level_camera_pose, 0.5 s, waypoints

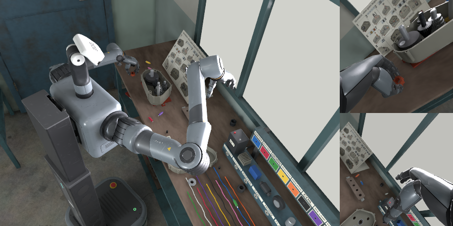R 250 854 908, 0 100 0, 72 0 69, 96, tips 17 -13 122, 29 106 123, 6 107 125, -18 107 121. L -186 1247 1458, 0 100 0, -92 1 -40, 23, tips 16 -27 123, 25 -67 125, 6 -66 124, -13 -41 59. Base. Camera 1303, 4 75 66, 100 -5 0
R562713477500600500572500569096t500500500i500500500m500500500r500500500 L453812614500600500408501460023t500500500i500500500m500500500r500500500 B500500500

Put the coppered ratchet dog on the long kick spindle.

R563713477 L466791599500600500408500460008t502487497i499507498m500506498r500498498
